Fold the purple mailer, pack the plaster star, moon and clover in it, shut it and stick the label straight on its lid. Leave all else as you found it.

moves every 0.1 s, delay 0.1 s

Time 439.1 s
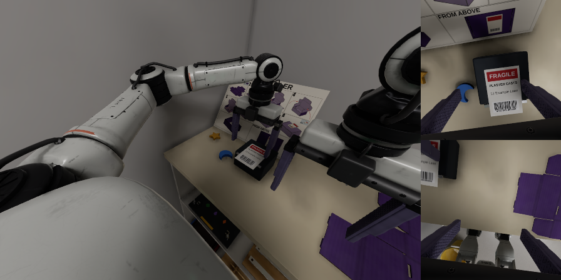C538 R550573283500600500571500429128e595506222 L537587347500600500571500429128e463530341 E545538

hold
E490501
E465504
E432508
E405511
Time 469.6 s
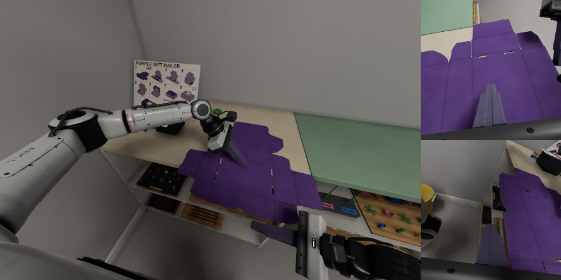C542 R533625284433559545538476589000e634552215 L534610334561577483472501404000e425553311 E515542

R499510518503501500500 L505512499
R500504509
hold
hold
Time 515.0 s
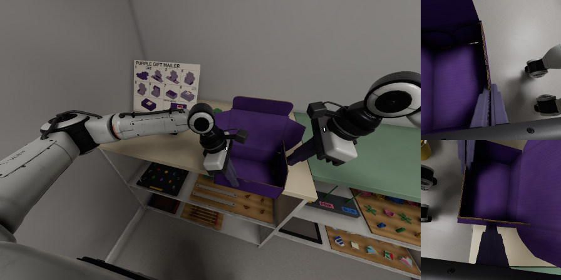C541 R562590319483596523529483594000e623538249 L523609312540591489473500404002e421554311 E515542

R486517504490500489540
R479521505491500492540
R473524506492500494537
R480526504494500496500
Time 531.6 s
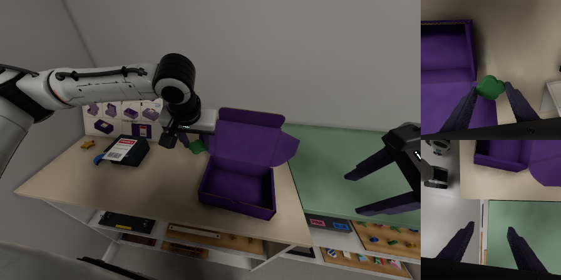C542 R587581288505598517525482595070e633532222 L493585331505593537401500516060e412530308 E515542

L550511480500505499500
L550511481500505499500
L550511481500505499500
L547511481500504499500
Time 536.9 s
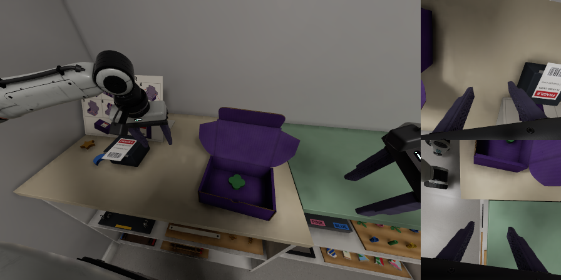C542 R587581288504598517526482595070e633532222 L452586338498595530401503485073e386533291 E515542

L446501516498491500500
L447505515498491501500
L447508515499490501500
L447509515499490500500
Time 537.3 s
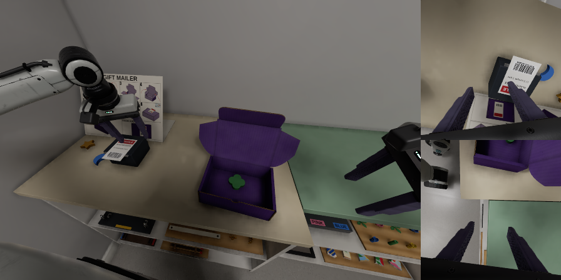C542 R587581288504598517526482595070e633532222 L428587345494596527404502472073e377535280 E515542

L446509515499491500500
L446509515499492500500
L447509515499491500500
L447509515499491500500
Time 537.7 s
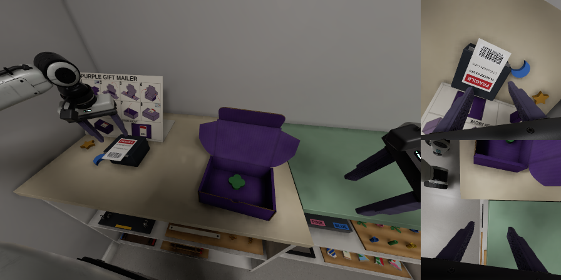C542 R587581288504598517526482595070e633532222 L404591352492597523409502458073e372537272 E515542

L447509516499491501500
L446509515499491501500
L447508515499491500500e504498506
Re499498500 L447509515499491500500e506496511
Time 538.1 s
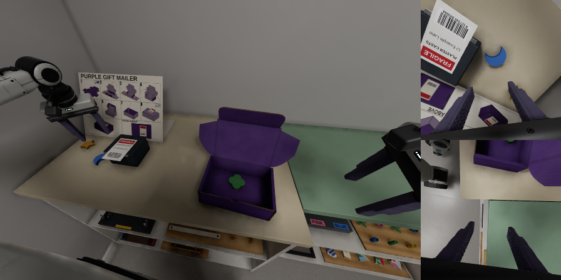C542 R587581288504598517525482595070e633532222 L380595358489597520416501446073e372538272 E515542

L447509516499491501500
L451507515499492501500
L471505509499495500500
L491502504
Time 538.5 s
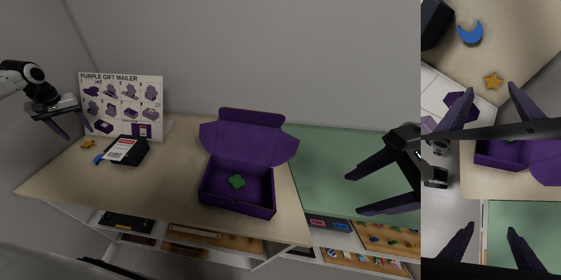C542 R587581288505598517526482595070e633532222 L358598364488598515423500436073e376537278 E515542

hold
L501499501501500501500
hold
L500500500
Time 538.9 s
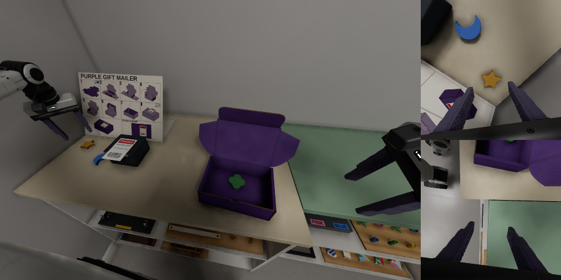C542 R587581288505598517526482595070e633532222 L358599365487598516424500436073e377537280 E515542

hold
hold
hold
L501500500
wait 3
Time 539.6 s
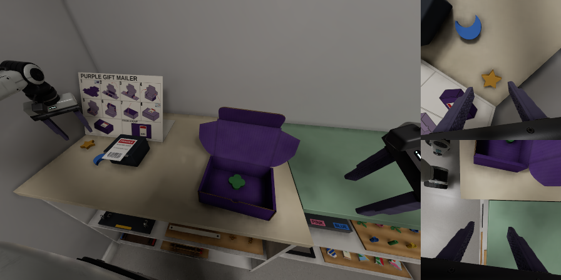C542 R587581288505598517525482595070e633532222 L358599365487598516424500436073e377537280 E515542

L497514503500500500509
L493528506
L492533507
L493529506
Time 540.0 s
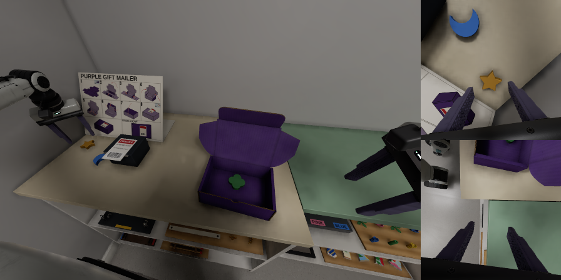C542 R587581288505598517525482595070e633532222 L356607366487598516424500435073e378539281 E515542

L496517503
L499505501
hold
hold
L500500500
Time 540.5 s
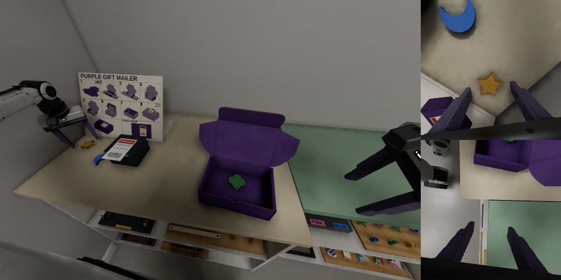C542 R587581288505598517526482595070e633532222 L354613368487598516424500436082e379541284 E515542

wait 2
L500509500
L500516500
L500512500
hold
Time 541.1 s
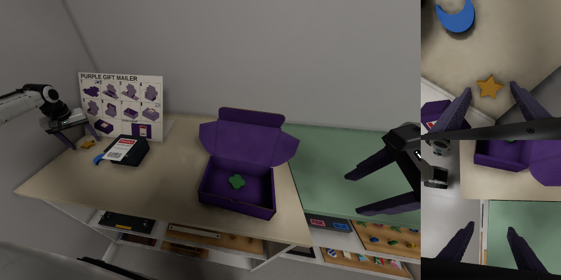C542 R587581288505598517526482595070e633532222 L354616368487598516424500436082e380542284 E515542

hold
hold
L500500500500500500496
hold
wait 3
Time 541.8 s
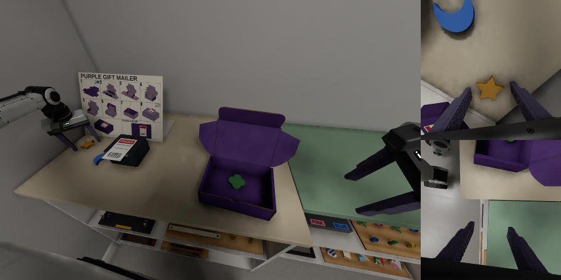C542 R587581288505598517526482595070e633532222 L354617368487598516424500436080e380543284 E515542

L500500500500500500496
hold
L500500500500500500496
hold
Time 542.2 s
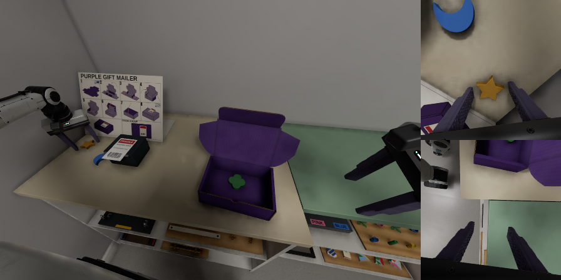C542 R587581288505598517525482595070e633532222 L354617368487598516424500436074e380543284 E515542

L500500500500500500496
hold
L500500500500500500496
hold
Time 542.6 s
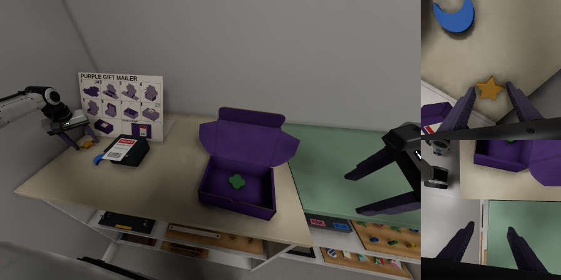C542 R587581288505598517525482595070e633532222 L354617368487598516424500436066e380543284 E515542

L500500500500500500496
hold
L500500500500500500496
hold
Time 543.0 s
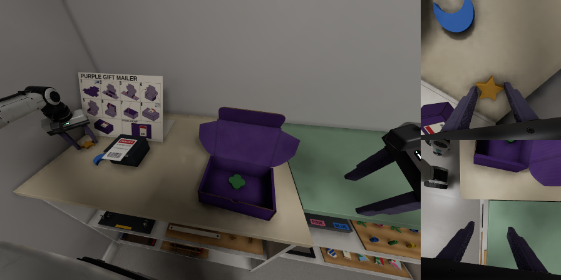C542 R587581288505598517525482595070e633532222 L354617368487598516424500436058e380543284 E515542

L500500500500500500496
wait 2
L500498500
L501486499500500500506
L502472498
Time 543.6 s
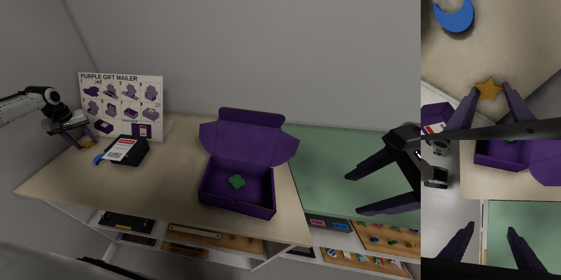C542 R587581288505598517526482595070e633532222 L354617368487598516424500436053e380543284 E515542

L502458497
L505450496500501500500
L514456493499502500500
L525468489499504500500
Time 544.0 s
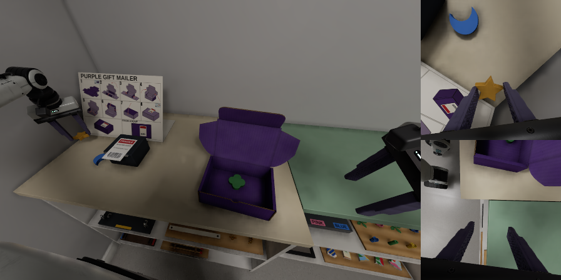C542 R587581288505598517526482595070e633532222 L356600366487598517423500436053e378538281 E515542

L538483485500506500500e490494483
L548494482500507500500
L554500480499508499500
L555501480499509499500
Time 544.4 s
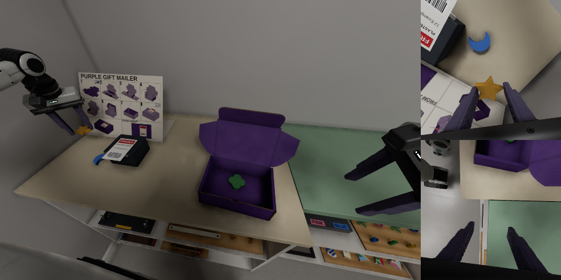C542 R587581288505598517525482595070e633532222 L371591360487598518418500443053e373536274 E515542

L555502480499509499500
L555502479499509499500
L555501479499509499500
L556502480499509499500
